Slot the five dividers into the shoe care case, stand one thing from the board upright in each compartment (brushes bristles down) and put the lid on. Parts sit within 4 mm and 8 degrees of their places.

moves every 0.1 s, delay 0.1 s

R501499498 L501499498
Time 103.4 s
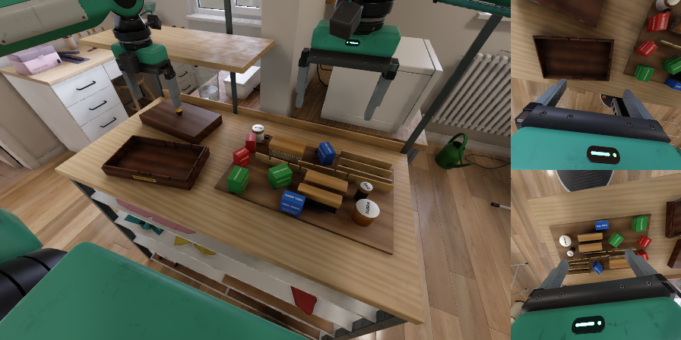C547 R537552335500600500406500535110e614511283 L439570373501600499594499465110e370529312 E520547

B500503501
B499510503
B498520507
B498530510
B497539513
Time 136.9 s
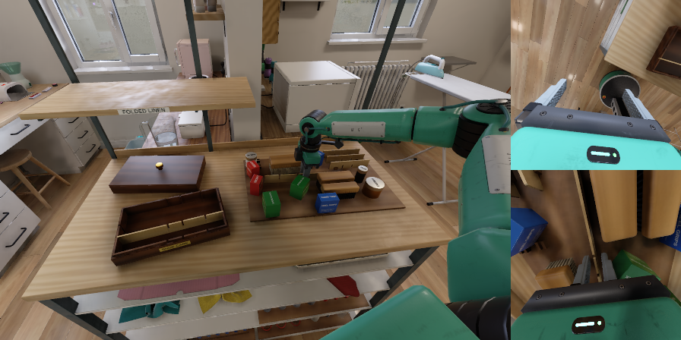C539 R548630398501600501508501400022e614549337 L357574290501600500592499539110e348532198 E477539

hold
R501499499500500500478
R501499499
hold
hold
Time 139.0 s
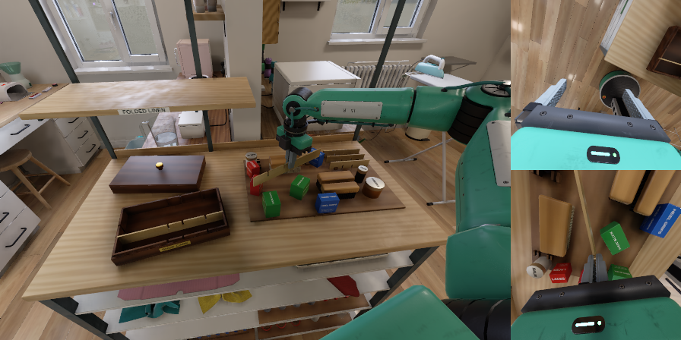C539 R529610389501600502561501421003e608540340 L357574290501600500592499539110e348532198 E477539

R480500488500480499500
R481501488499480499500
R481501488499481499500
R480500488500481498500
R480500489500481498500
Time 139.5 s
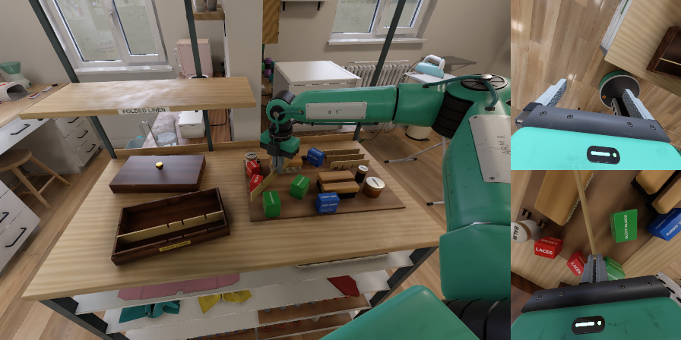C539 R518611383503600501585498447003e601539343 L357573290501600500592499539110e348532198 E477539

R480500489500480498500
R481500489500480499500e481496507
R481500489500481499500
R480500490499481498500
R480500490499481498500
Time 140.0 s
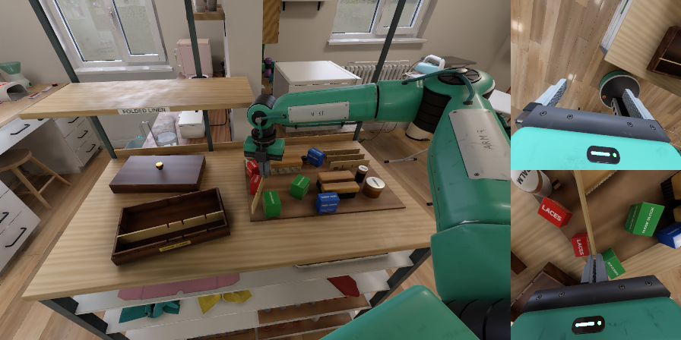C539 R508611378506600502598494480003e591538347 L357573290501600500592499539110e348532198 E477539

R480500491500481498500
R480500490500480499500
R480499490500480499500
R481499490500481498500
R480499491500481498500
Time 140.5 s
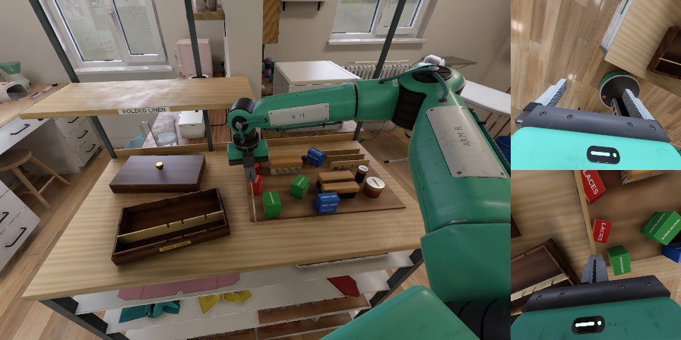C539 R497611373509600504598491515003e581538350 L357573290501600500592499539110e348532198 E477539

R480499491500480498500
R480498491500480499500e478496503
R480498491500481499500e478497503
R480498491501481499500
R480499491501481499500
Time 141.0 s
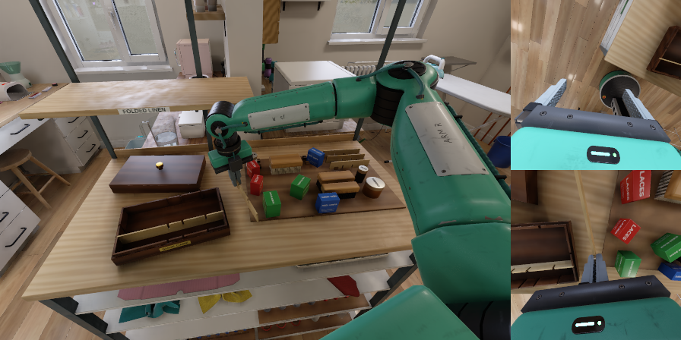C539 R486611369510599508587487549003e571536351 L357574290501600500592499539110e348532198 E477539

R479498491501480499500
R479498492500480499500
R480498492501481499500
R480498492501481499500
R480498491501480499500
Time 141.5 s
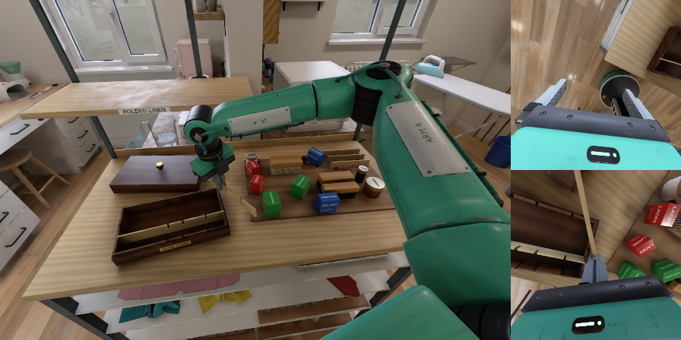C539 R474610364509599512564485575003e561536352 L357574290501600500592499539110e348532198 E477539

R480498491501480500500
R479498491501481500500
R479497492501481500500e479497498
R479497492501480500500e480498498
R480497491501480500500
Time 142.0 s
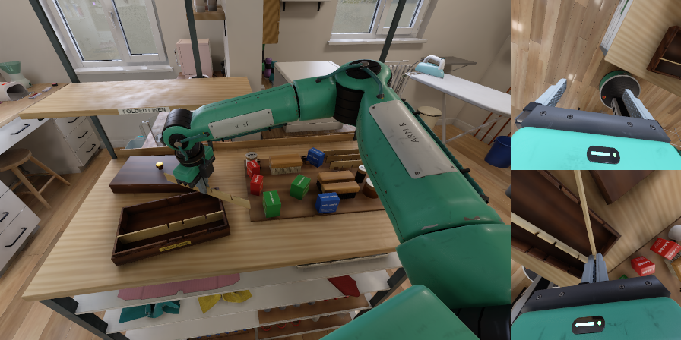C539 R463609360505598516533483593003e552535351 L357573290501600500592499539110e349532198 E477539

R480499491501481500500
R479499491502481500500
R479500491502481500500
R479501491502480500500
R480502491501481501500
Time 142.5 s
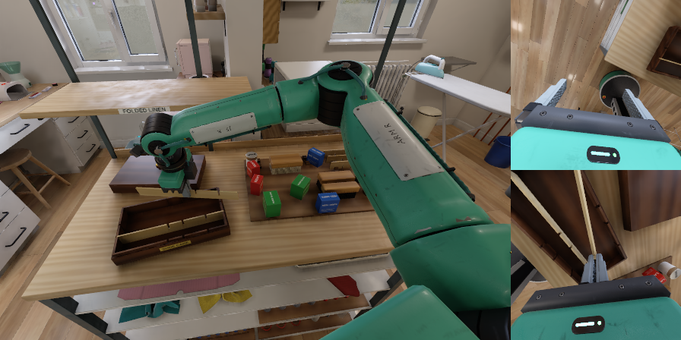C539 R451610356500598520499480598003e543537351 L357573290501600500592499539110e349531198 E477539

R480503491501482501500
R481505492501484501500
R483507492501486500500
R487512494501490500500
R491516495501493501500
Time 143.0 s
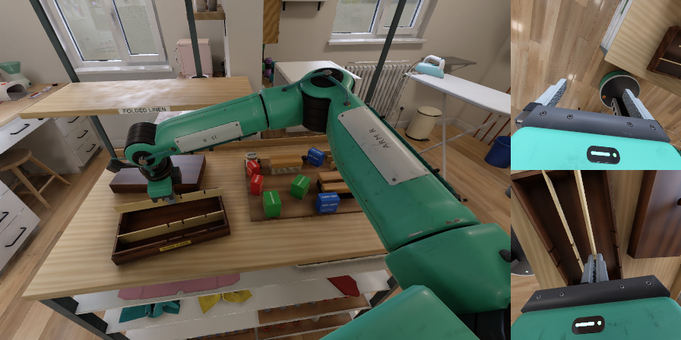C539 R441614352495598521473479594003e536540350 L357573290501600500592499539110e349531198 E477539

R497515497
R500509499
R501504499
R501502499
hold
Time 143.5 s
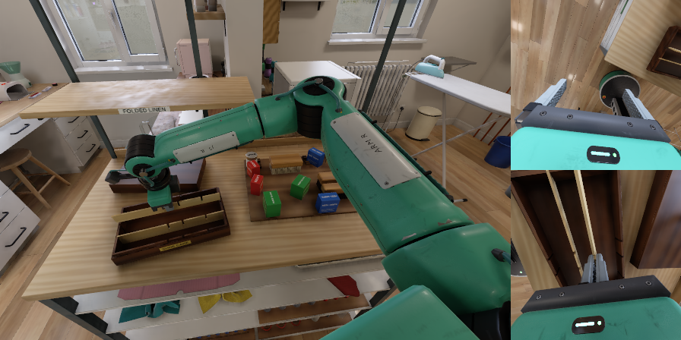C539 R440619351493598521470478593003e535543350 L357573290501600500592499539110e349531198 E477539

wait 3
R502499499
R503499500
R503499500
hold
R502499499
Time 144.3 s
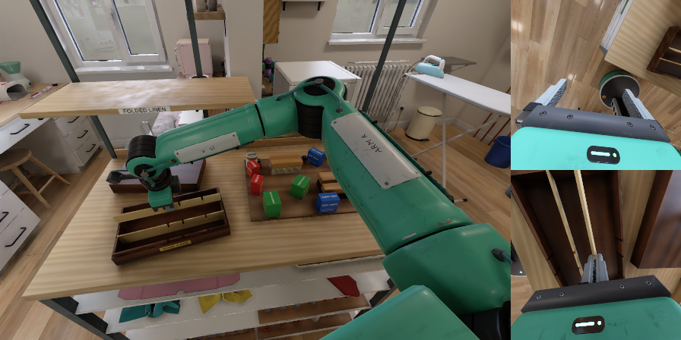C539 R441619351493598521470478593003e535543350 L357573290501600500592499539110e349531198 E477539

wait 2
R501501500
R501504500501500499500
R501505500
R501503499
R501502499
R502501498
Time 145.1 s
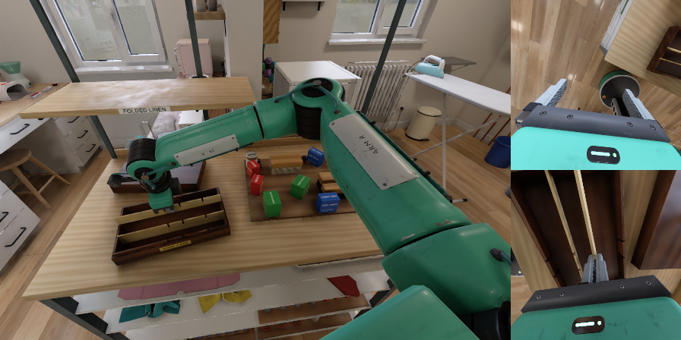C539 R440621351494597522470478593003e534544350 L357573290501600500592499539110e349531198 E477539

R503501497
R503501496e497498499
R502501498498499499500
R501500498494500498500
R500500500491500497500
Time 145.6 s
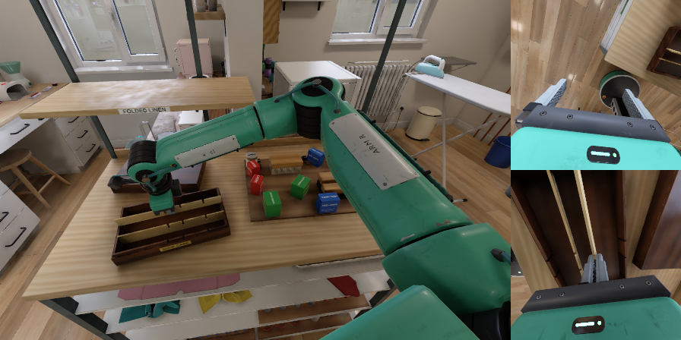C539 R441621351494598520470479593003e534544350 L357574290501600500592499539110e349532198 E477539

R500500500490500497500
R500500501491500497500
R501500502491500497500
R500500501492500498500
R501500501
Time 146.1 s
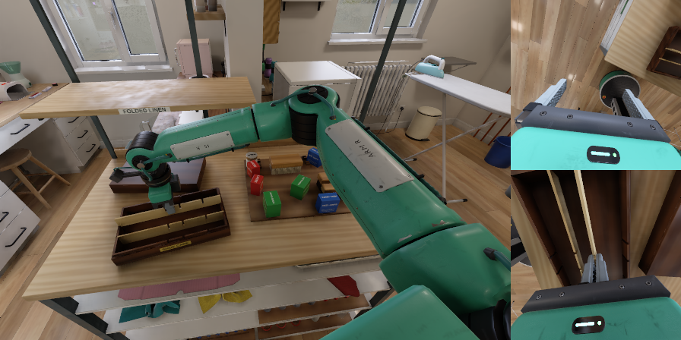C539 R440622351500600503469498595003e532549351 L357574290501600500592499539110e349532198 E477539

hold
hold
hold
R501499500500500501500
R500500499500500502500
hold
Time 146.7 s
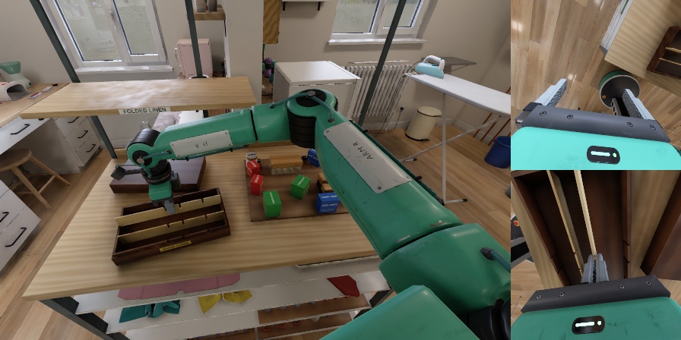C539 R440622352500600500469500595003e533549351 L357573290501600500592499539110e349532198 E477539

R501501500500500502500
R503500500
R505500501
R504501501
R502502500501500498500
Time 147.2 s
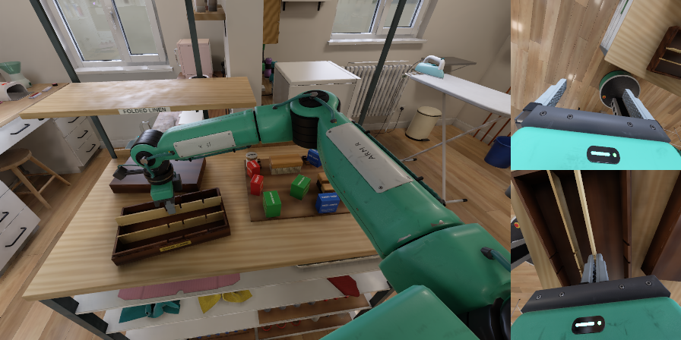C539 R441623352498600500469499595003e534550351 L357574290501600500592499539110e349532198 E477539

R501504500
R501505500
R501505500
R501505500
R501505500
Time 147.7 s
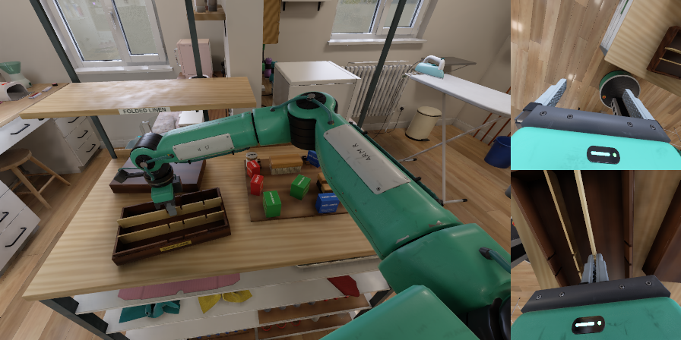C539 R441625352500600501469499595003e533551351 L357573290501600500592499539110e349532198 E477539

R501505500
R501505500
R502505500
R502505500
R501505500
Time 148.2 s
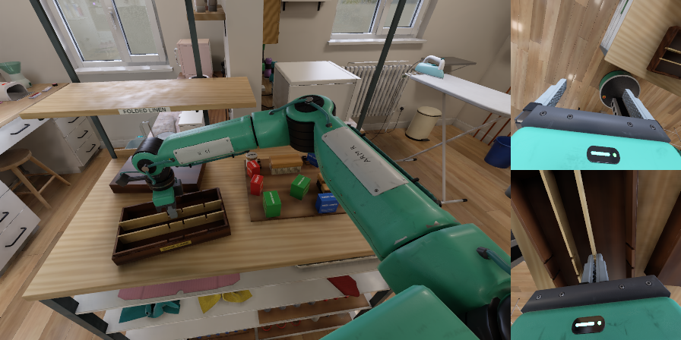C539 R441628352500600501469499595003e532553351 L357574290501600500592499539110e349532198 E477539

R501504500
hold
hold
R501500500500500500510
hold
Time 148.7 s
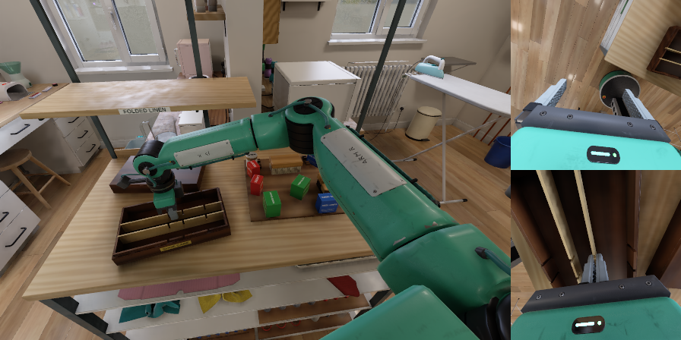C539 R441630352500600501469499595007e532553351 L357573290501600500592499539110e349532198 E477539

hold
hold
R502496498
R503489498
R504480499
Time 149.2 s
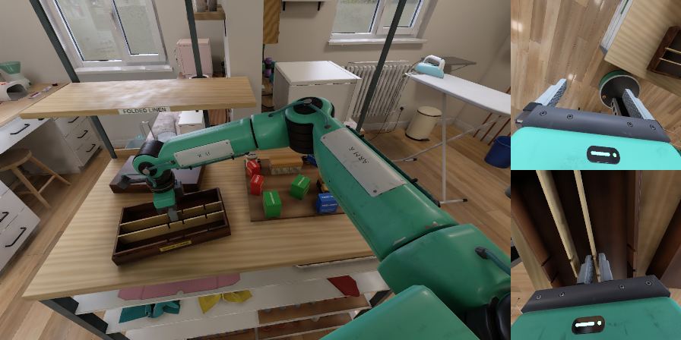C539 R441629352500600501469499595013e532552351 L357573290501600500592499539110e349532198 E477539

R507472501
R516469505501501501500
R530470512
R543476518501501501500
R550484521501502501500e547488504
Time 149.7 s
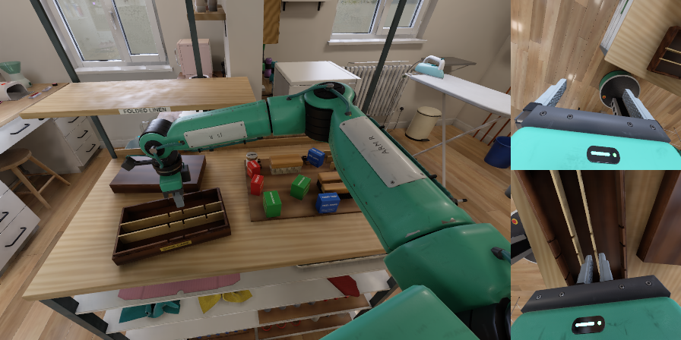C539 R452615356499600502470497595013e546545353 L357574290501600500592499539110e349532198 E477539

R552492522501502501500
R552496522501502501500
R552498522501502500503
R552499522502502500500
R552500522501502500500
